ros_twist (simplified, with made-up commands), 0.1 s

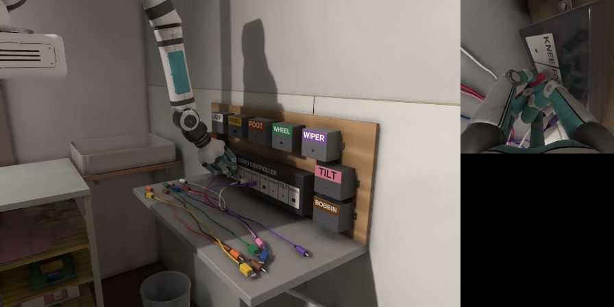R 658 112 75, 60 0 -80, 26 -95 19, 13, tips 0 -15 148, -20 6 99, 9 14 147, -7 9 145, 9 3 130. Base. Camera 85 -833 415, 51 83 -24, 85 -53 -2

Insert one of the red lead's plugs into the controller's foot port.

twist: {linear: {x: 0.000, y: 0.000, z: 0.000}, angular: {x: 0.00, y: 0.00, z: 0.00}}
gripper: {position: 0.000}
thumb: {thumb_x: 0.000, thumb_y: 0.000, thumb_z: 0.000}
index: {index_x: 0.000, index_y: 0.000, index_z: 0.000}
middle: {middle_x: 0.000, middle_y: 0.000, middle_z: 0.000}
ring: {ring_x: 0.000, ring_y: 0.000, ring_z: 0.000}
little: {little_x: 0.000, little_y: 0.000, little_z: 0.000}
cmd_vel: {linear: {x: 0.000, y: 0.000}, angular: {z: 0.00}}
